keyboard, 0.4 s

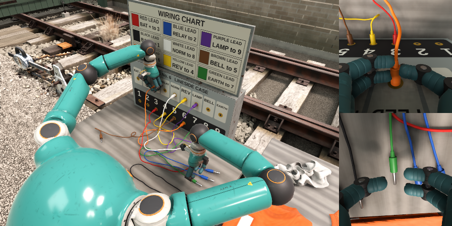R 117 806 615, 1 100 1, 63 -1 77, 21, tips 0 -19 130, 12 18 131, -12 19 130. L -80 658 1042, 5 100 7, -75 -1 66, 4, tips 0 12 128, 12 -8 130, -12 -11 131. Base. Camera 1705, 1 62 79, 100 -1 0

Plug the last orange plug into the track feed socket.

R> a2 f5 w1 l1 x1 L> a1 s1 x4 index 0 -1 1 middle 0 -1 1
